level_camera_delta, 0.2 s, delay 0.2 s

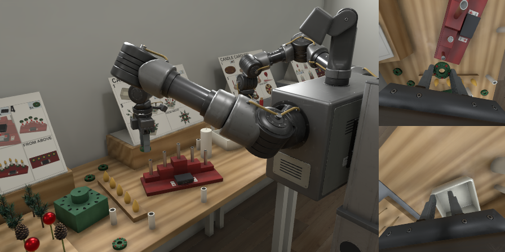R 248 540 1400, 0 100 -1, -94 0 -35, 30. L -171 493 1083, -1 100 0, 39 1 -92, 39. Base. Camera 1432, -1 36 93, 100 2 0

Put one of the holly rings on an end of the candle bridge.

R500500500 L503509499500507499490 B500500500
